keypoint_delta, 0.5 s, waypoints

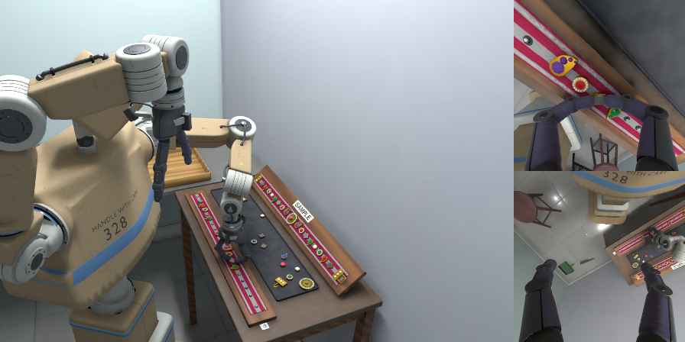R -156 408 711, 0 100 0, 22 0 98, 126, tips 0 -74 146, 0 74 147. L -62 927 1043, 0 100 0, 92 0 -38, 13, tips 0 15 128, 0 -14 129. Base. Camera 947, 1 49 87, 100 -2 0

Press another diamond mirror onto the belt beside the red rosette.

R500500500 L506484514507501495492501506t500505501i500495501 B500500500
